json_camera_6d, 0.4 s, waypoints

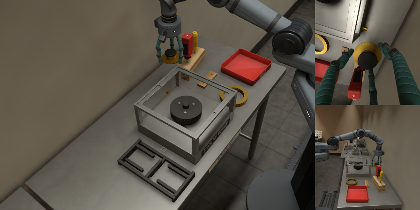R 62 -218 1475, 7 70 71, -93 31 -21, 89. Base. Camera 1087, -7 -69 -72
{"arm": {"position": [0.062, -0.218, 1.475], "rotation": [0.365, 0.648, -0.668, -0.929, 0.306, -0.211], "gripper": 0.089}, "base": [0.000, 0.000, 0.000]}

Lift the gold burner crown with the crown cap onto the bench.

{"arm": {"position": [0.065, -0.147, 1.561], "rotation": [0.361, 0.656, -0.663, -0.931, 0.296, -0.215], "gripper": 0.075}, "base": [0.000, 0.000, 0.001]}
